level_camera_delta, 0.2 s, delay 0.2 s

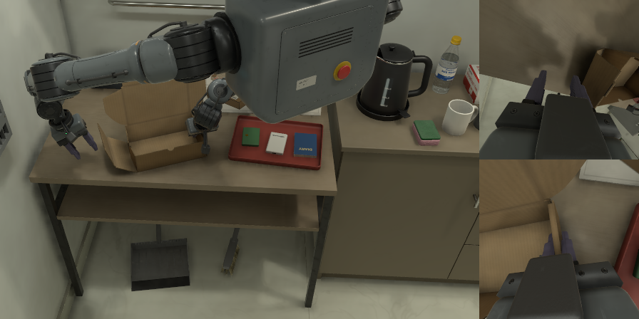R -122 1170 1384, -21 79 57, 94 1 34, 13. L -463 1140 1256, 32 94 11, 88 -34 33, 49. Base. Camera 1202, 1 68 73, 100 -2 0

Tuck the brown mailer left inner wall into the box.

R501501500501500500487 L557494521513500466500 B500500500
